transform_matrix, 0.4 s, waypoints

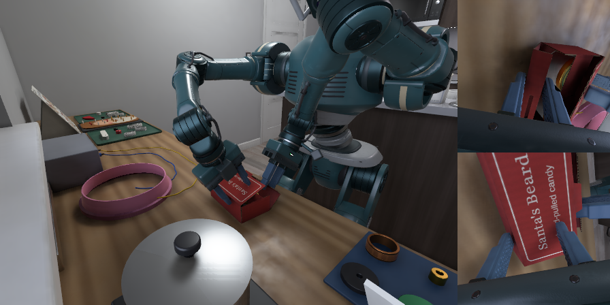R 414 -15 847, -49 7 -87, -86 12 49, 58. L 311 -1 823, 56 -8 -82, 82 -12 57, 24. Base. Camera 744 344 1147, -60 -70 -38, -75 66 -3
right matrix: -0.142 -0.861 -0.489 0.414 -0.990 0.123 0.072 -0.015 -0.002 0.494 -0.870 0.847; gripper: 0.058
left matrix: 0.142 0.816 0.560 0.311 0.990 -0.119 -0.078 -0.001 0.003 0.565 -0.825 0.823; gripper: 0.024
base: 0.000 0.000 0.000

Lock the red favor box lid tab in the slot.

right matrix: -0.134 -0.902 -0.410 0.410 -0.991 0.122 0.054 -0.015 0.002 0.413 -0.911 0.839
left matrix: 0.143 0.882 0.450 0.293 0.990 -0.126 -0.067 -0.019 -0.002 0.455 -0.891 0.843; gripper: 0.045
